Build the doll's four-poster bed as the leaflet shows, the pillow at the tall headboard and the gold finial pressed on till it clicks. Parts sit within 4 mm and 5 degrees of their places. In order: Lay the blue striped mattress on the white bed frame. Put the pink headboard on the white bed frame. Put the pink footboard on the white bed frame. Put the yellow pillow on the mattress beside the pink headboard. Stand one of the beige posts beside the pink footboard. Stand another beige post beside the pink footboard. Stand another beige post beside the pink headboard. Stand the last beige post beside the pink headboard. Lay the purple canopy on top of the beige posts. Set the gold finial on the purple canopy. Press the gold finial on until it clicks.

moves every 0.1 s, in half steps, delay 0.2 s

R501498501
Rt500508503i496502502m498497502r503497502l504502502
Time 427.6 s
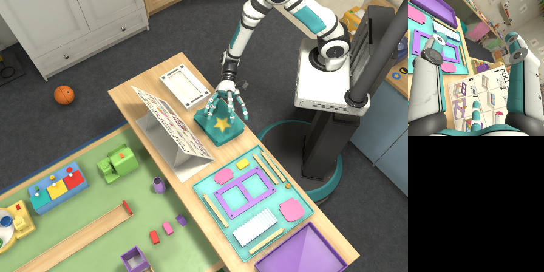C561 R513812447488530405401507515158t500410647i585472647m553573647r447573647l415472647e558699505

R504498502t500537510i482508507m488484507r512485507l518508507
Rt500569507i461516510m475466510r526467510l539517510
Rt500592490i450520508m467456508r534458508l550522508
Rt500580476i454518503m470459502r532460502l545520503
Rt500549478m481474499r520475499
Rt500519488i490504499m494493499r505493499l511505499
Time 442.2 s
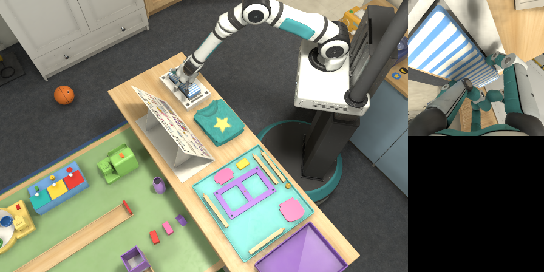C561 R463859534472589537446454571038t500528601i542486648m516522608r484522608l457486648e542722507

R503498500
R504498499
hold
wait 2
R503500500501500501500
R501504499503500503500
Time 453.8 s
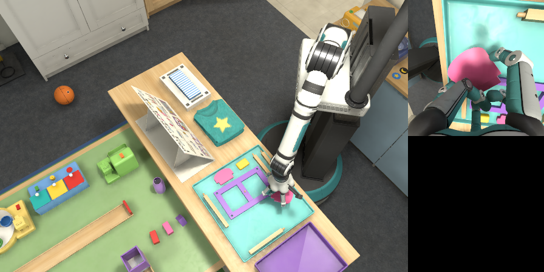C561 R572859381513599495403514522039t500528601i551483647m516522608r484522608l448486647e589711435

R483490526501464501500
R483490526501464501500
R481490524501464501500
R480488526501464501500
R481488524501464501500
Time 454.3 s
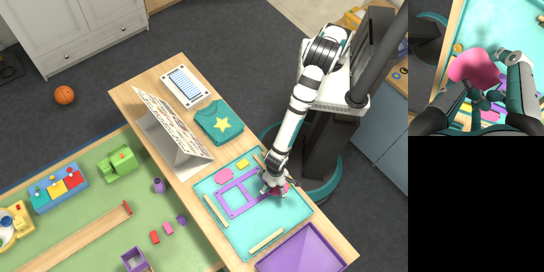C561 R567857388512599501402512488038t500528601i551483647m516522608r484522608l448486647e586709438

R481490524501464501500
R481492527500464500500
R481490527500464500500
R481490524501462501500
R481490524501462501500
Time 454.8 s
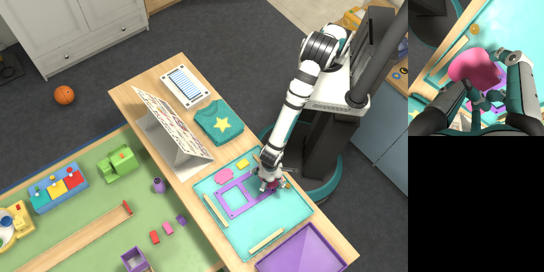C561 R561854395511599505412512454039t500528601i551483647m516522608r484522608l448486647e584707441

R481492524501464501500
R481492524501464501500
R483492526501464499500
R483492526501464499500
R483492526501464501500
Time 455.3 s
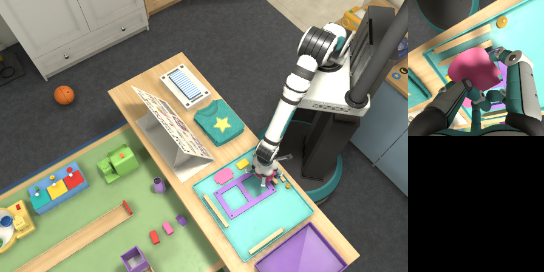C561 R555852402507599509434512426039t500528600i551483647m516522608r484522608l448486647e583705444

R481492524501464501500
R481492524503464500500
R481494527503464500500
R483494526503464500500
R483494526503464500500
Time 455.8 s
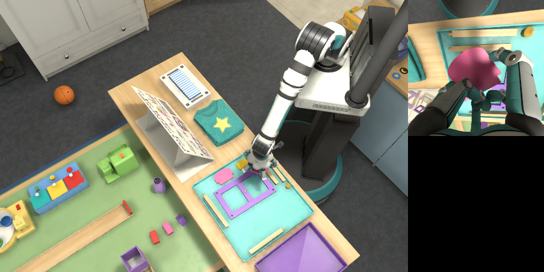C561 R550850408504599513463513408039t500528601i551483647m516522608r484522608l448486647e581703446

R481494524501462501500
R481494524501462501500
R483496526503464500500
R483496526504464499500
R483496523504464502500
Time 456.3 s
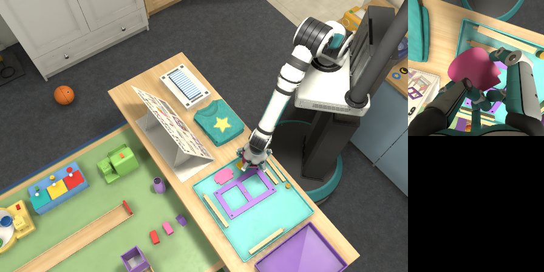C561 R544849415498599515498515401038t500528601i551483647m516522608r484522608l448486647e580702449

R483498523504464502500
R484500525504464502500
R484502525504464502500
R484504525504466502500
R486506520504468502500
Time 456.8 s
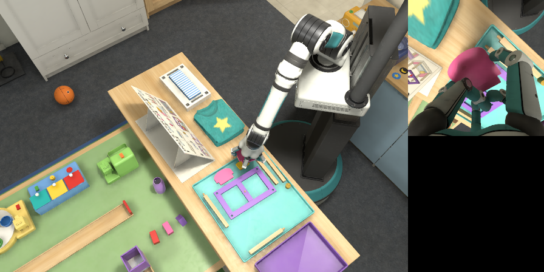C561 R539849422493598517532518407039t500528600i551483647m516522608r484522608l448486647e578701452

R489512518504472502500
R493514514504478502500
R497516508503488500500
R500516506500494500500
R500510503
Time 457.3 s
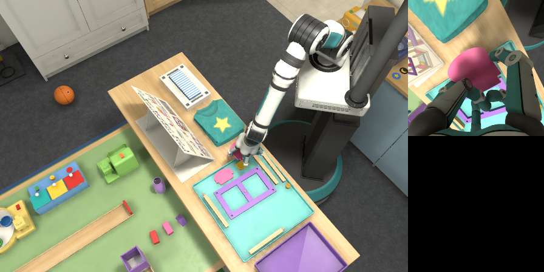C561 R534853427487597518558522422039t500528600i551483647m516522608r484522608l448486647e576703452

hold
hold
hold
hold
hold
R504496502
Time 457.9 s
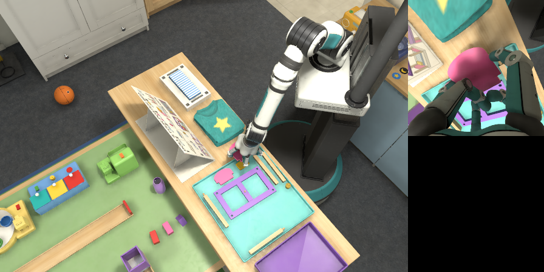C561 R534855427486598518559522422039t500528601i551483647m516522608r484522608l448486647e575704451

hold
hold
hold
B501499500
B506494500
B512488500
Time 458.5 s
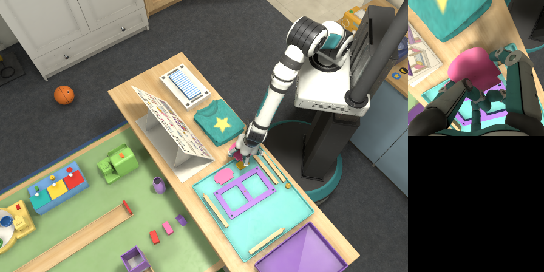C561 R534855427486598518559522422038t500528601i551483647m516522608r484522608l448486647e575703451

B519481500
B525475501
B530470501
B534465500
B538461500
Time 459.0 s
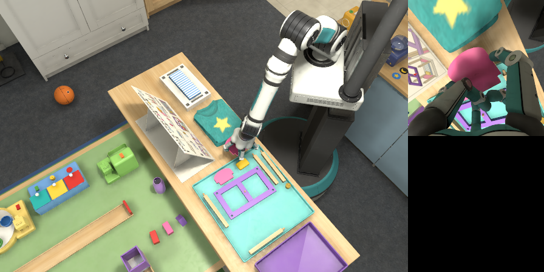C561 R529855436486597518559522423039t500528601i551483647m516522608r484522608l448486647e569703461

B542458501
B545455501
B547453501
B548452501
B548452501
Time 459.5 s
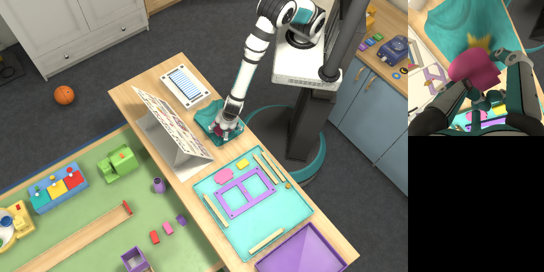C561 R511855462486597518559522423039t500528600i551483647m516522608r484522608l448486647e552703486

B547452501
B545454500
B543457500
B540460501
B536463501
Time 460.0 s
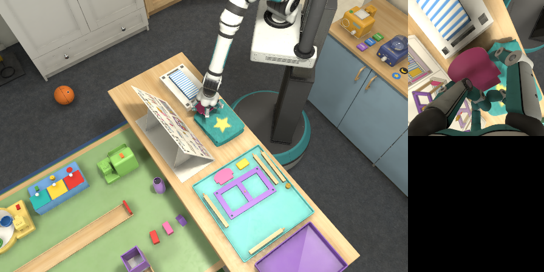C561 R488855495486598517560522423039t500528601i551483647m516522608r484522608l448486647e528703522

B531468500
B526474500
B521480501
B515485501
B508491500
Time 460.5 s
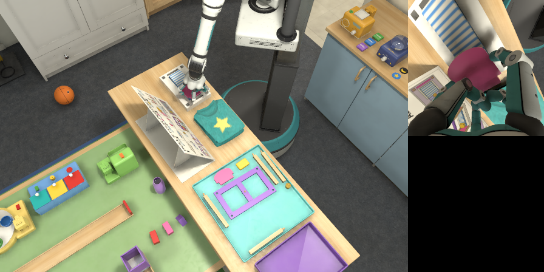C561 R475855515486598517560522423038t500528601i551483647m516522608r484522608l448486647e516703539

hold
hold
hold
hold
hold
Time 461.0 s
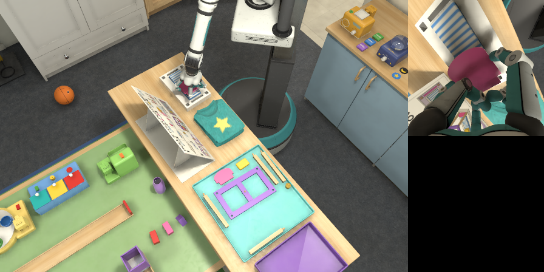C561 R473855519486597518560522423039t500528600i551483647m516522608r484522608l448486647e513703544

hold
hold
hold
R503502503
R501506504500502500500
R501508504
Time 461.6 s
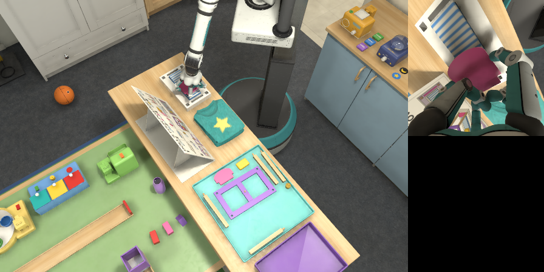C561 R472855519486598517560522423039t500528600i551483647m516522608r484522608l448486647e513703544

R501508504499502499500
R502508506499504499500
R502508506
R501508504500502500500
R501508504
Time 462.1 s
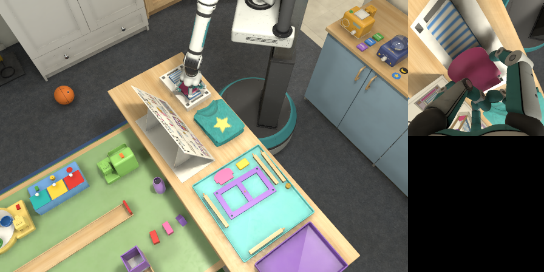C561 R472857520488598517558521421039t500528601i551483647m516522608r484522608l448486647e512705543

R502510506499502501500
R502510506497504500500
R502508506
R501506504
R501504501
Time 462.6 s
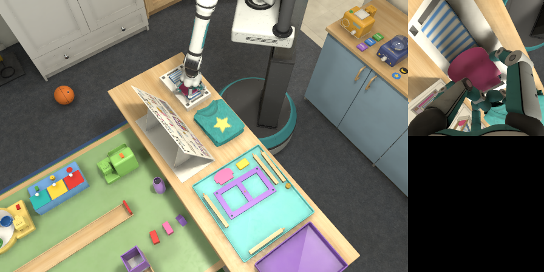C561 R472861521488598517556521420038t500528601i551483647m516522608r484522608l448486647e510707543

hold
hold
Ri498501500l507500499
Ri513496500l487496500
hold
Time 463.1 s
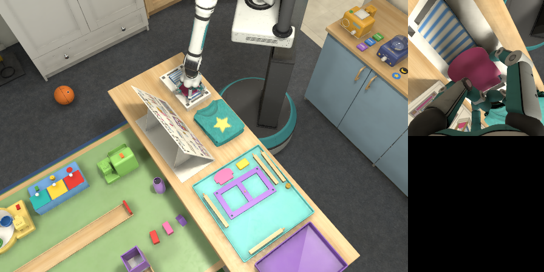C561 R472862521488598517556520420039t500528600i551483647m516522608r484522608l448486647e509708542

Ri513495499l487496500
Ri504498499l495497499
Ri499501499l502498500
Ri496502500l504499500
hold
Ri498501500l502500500
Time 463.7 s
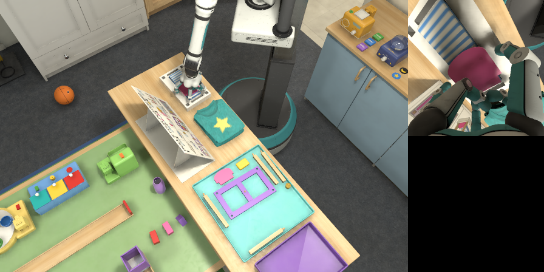C561 R472862521488598517556520420039t500528600i563479647m516522608r484522608l437481647e509708542

hold
hold
R503484500499500499500
R503470500498500494500
R500468506491500487500
R497476508484500479500
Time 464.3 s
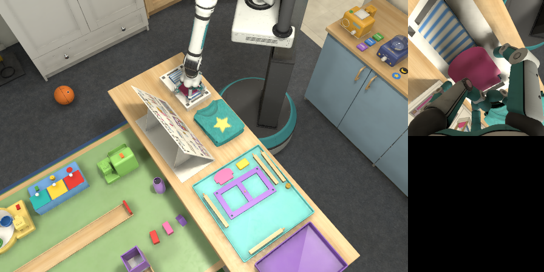C561 R472860521489598516556519420039t500528600i560480647m516522608r484522608l439481647e510706544

R494482508480500475500
R494484508479500473500
R495486510476500473500
R494488511475500474500
R494488511473500476500
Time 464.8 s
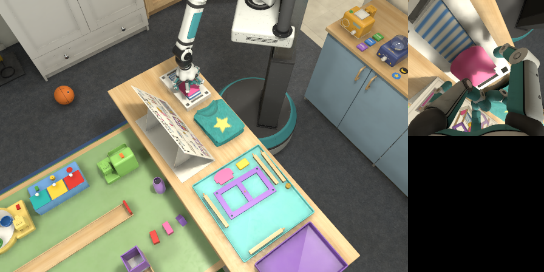C561 R472855522508600503558497418039t500528600i560480647m516522608r484522608l439481647e506703552

R495490510472500477500
R495492510470500478500
R495492510471500480500
R496492511470500481500
R496492511469502482500
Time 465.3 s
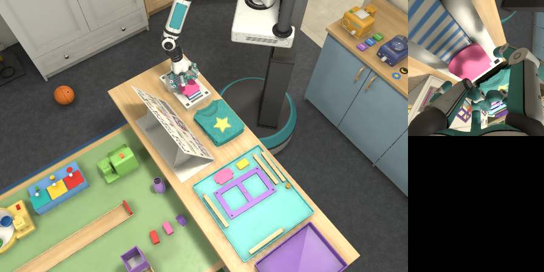C561 R470852524530593477553464423039t500528601i560480647m516522608r484522608l439481647e497706562

R496494511469502482500
R498496510469502482500
R497496508468502485500
R498498507470504487500
R500500506474504488500
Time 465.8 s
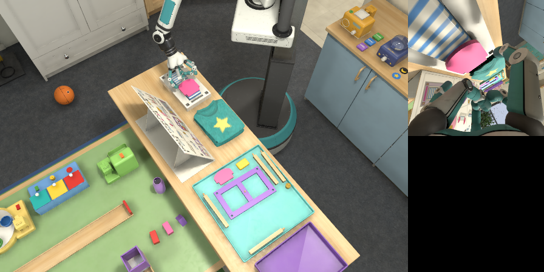C561 R469850525545576452543435438038t500528601i560480647m516522608r484522608l439481647e488713571

R500500506479502492500
R503502503485502495500
R504504502490502498500
R503500500494500500500
hold
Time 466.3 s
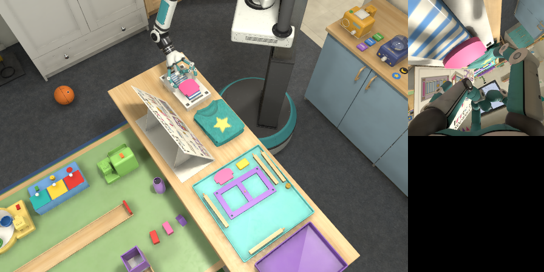C561 R469850526550558435535419454038t500528601i560480647m516522608r484522608l439481647e481722577

hold
hold
R506512498
R512524492501502499500
R513532491
R512534492
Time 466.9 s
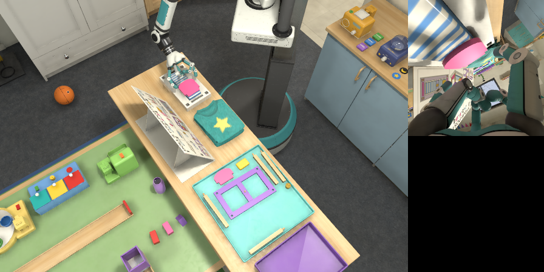C561 R469851526550557435535418455038t500528601i560480647m516522608r484522608l439481647e480723576

R509528498
R503516500
hold
hold
hold
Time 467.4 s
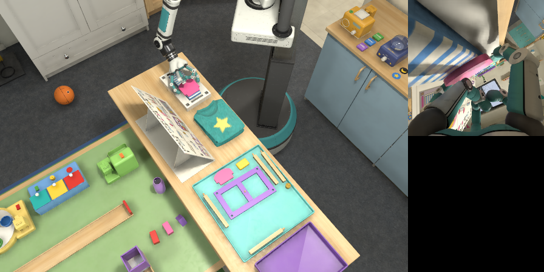C561 R471859524550557435534418454039t500528601i560480647m516522608r484522608l439481647e478730574

Ri488504500l512503500
hold
Ri490503500
Rl506502500
Ri493502499l509503499
Ri489503499l513504498
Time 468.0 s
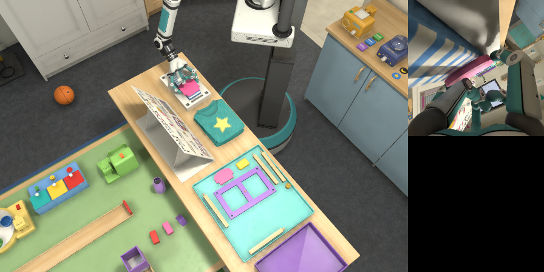C561 R471859524550557435534418454039t500528600i552483647m516522608r484522608l447483647e478730574

Ri487503498
Rl513502498
Ri486501498l514501498
Ri486500498l514499498
hold
hold
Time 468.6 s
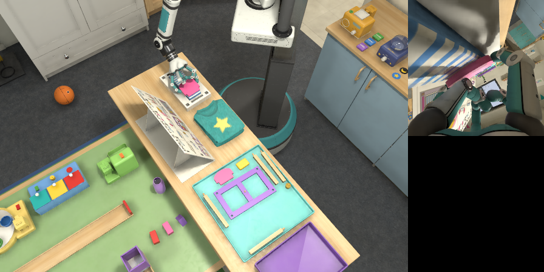C561 R471859524550557435534418454039t500528600i552484647m516522608r484522608l449485647e478730574

R501488501
R503476500501500501500
R503466495507498505500
R505462488515498508500
R507466478525498513500
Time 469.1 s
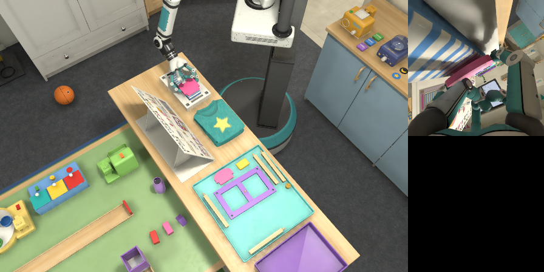C561 R471857524549558435534418454039t500528601i552484647m516522608r484522608l449483647e479727574

R507474472529496515500
R509480471530496516500
R509484471531496518500
R510488472533496519500
R510492472533498519500
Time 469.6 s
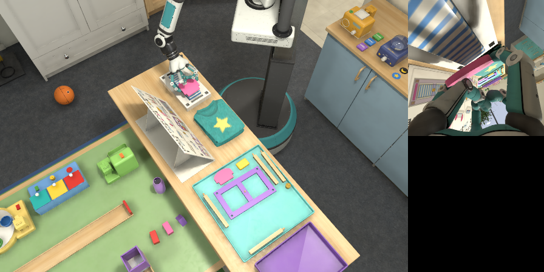C561 R472850518543576451544435438038t500528601i552484647m516522608r484522608l449483647e490712566

R513494475533498519500
R514494477531498520500
R514494477530498522500
R514496480530498522500
R515498481530498522500
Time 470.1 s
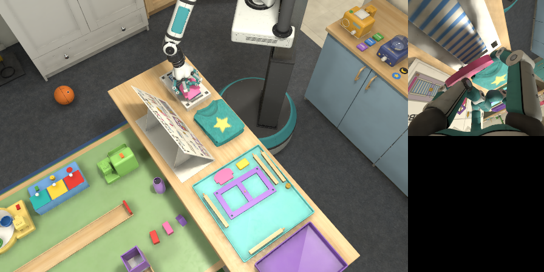C561 R474849511528594479555466424039t500528601i552484647m516522608r484522608l449483647e502704555

R517500483530498522500
R516502485530498525500
R516502488528498526500
R516502491527498524500
R519504494527498524500
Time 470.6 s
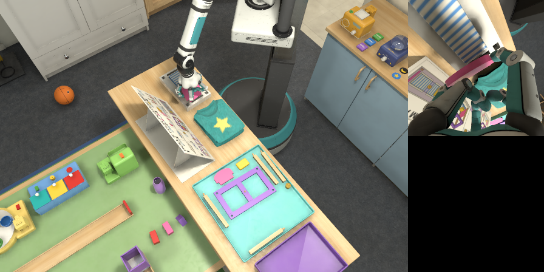C561 R477850506508599507561501420039t500528600i552484647m516522608r484522608l449483647e512703545

R520506496527498527500
R520508498527498527500
R518508500524498527500
R517510504523498525500
R515512505517498522500
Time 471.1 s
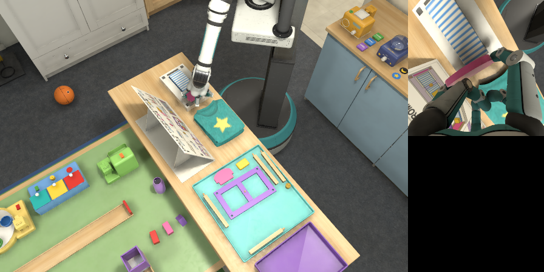C561 R482852505481592534557538427039t500528601i552484647m516522608r484522608l449483647e523709531

R512512505513498518500
R508514503509500510500
R504514504505500506500
R503508503
hold
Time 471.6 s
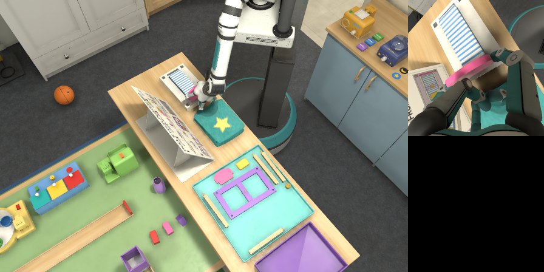C561 R484855506467583545550556434038t500528601i552484647m516522608r484522608l449483647e527715525

hold
R500498503
hold
hold
hold
hold
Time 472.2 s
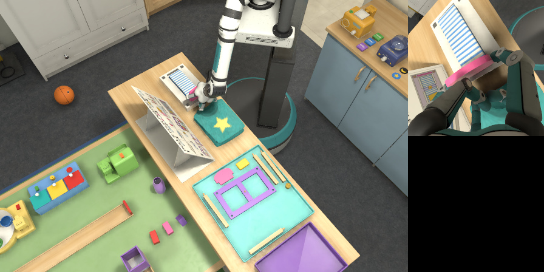C561 R484856506466582545550557435039t500528601i552484647m516522608r484522608l449483647e527716524

R500498503
hold
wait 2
R500500500
R500504500499502501500
R499508501
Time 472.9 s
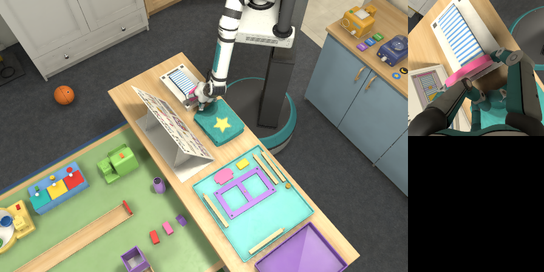C561 R484856506466582545550557435038t500528601i552484647m516522608r484522608l449483647e527716524

R499508501497500500500
R501508501
R503510503
R501510501
R501510501
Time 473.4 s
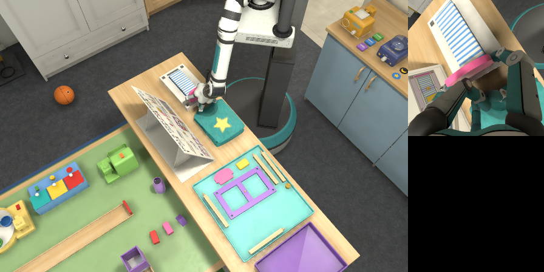C561 R484859506466583544549556434039t500528600i552484647m516522608r484522608l449483647e526717524

R501510501
R501508501
R501504501
hold
hold
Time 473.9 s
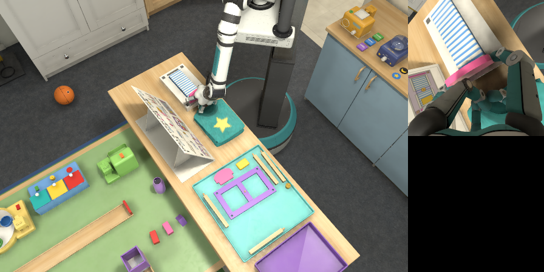C561 R484862506466583544549556434039t500528601i552483647m516522608r484522608l449483647e526720523

Ri511496500l489496500
Ri513496500l487496500
Ri513496500l487496500
hold
Ri500500499l500501500
Ri497501500l503501500
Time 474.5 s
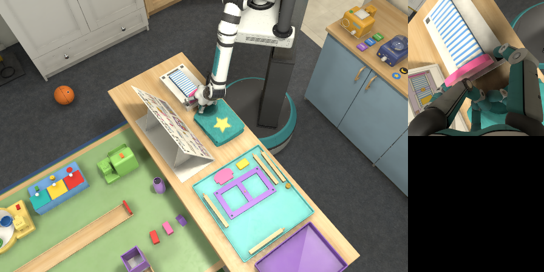C561 R484862506466583544549556434038t500528601i563479647m516522608r484522608l437479647e526720522

Ri496501500
Rl502501500
Ri498501500
hold
hold
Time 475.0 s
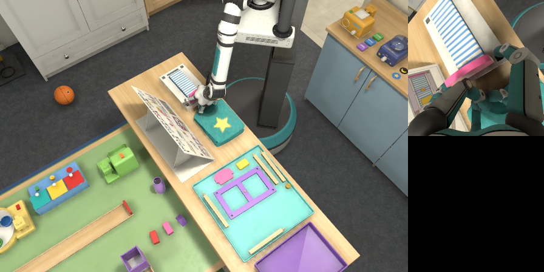C561 R484862506466583544549556434038t500528601i561480647m516522608r484522608l439480647e526720522

R506480495499500499500
R515464484497500497500
R531460465490500495500
R544466447484502490500
R555470433481502487500
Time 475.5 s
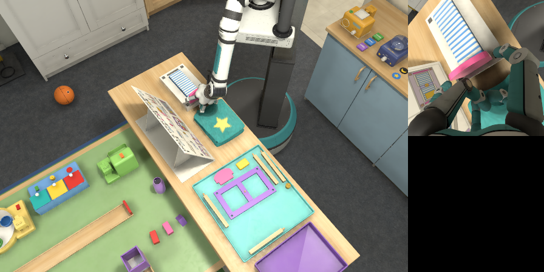C561 R486857503467584543550554433038t500528601i560480647m516522608r484522608l439480647e527717524

R560474423478500484500
R560480417477500483500
R558484414477502483500
R555488411474502483500
R549490411474502483500
